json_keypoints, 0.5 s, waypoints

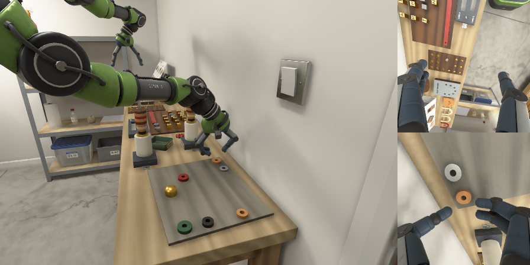R 710 1 44, 11 12 -99, -96 29 -7, 38, tips 0 -28 130, 12 27 131, -12 27 131. L 534 708 297, 0 0 -100, -100 0 0, 126, tips 0 75 145, 12 -74 147, -12 -74 147. Base. Camera 385 -601 383, 37 86 -36, 92 -40 0
{"right": {"points": [697.4, -13.5, 162.7, 737.7, -7.6, 46.2, 682.5, 8.9, 42.3], "thumb": [0.0, -27.9, 129.6], "index": [11.5, 26.9, 130.7], "middle": [-11.5, 26.8, 130.5]}, "left": {"points": [533.9, 708.1, 417.3, 460.5, 707.7, 297.6, 606.6, 707.8, 297.1], "thumb": [0.0, 75.2, 145.4], "index": [11.5, -74.1, 146.5], "middle": [-11.5, -74.1, 146.5]}, "base": [0.0, 0.0, 0.000]}

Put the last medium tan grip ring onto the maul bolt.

{"right": {"points": [696.5, -13.7, 129.8, 737.2, -11.5, 13.3, 683.8, 9.5, 9.3], "thumb": [0.0, -27.5, 129.7], "index": [11.5, 26.7, 130.6], "middle": [-11.5, 26.6, 130.5]}, "left": {"points": [534.0, 708.1, 417.2, 460.7, 707.7, 297.4, 606.8, 707.8, 297.1]}, "base": [-0.1, -0.1, 0.000]}
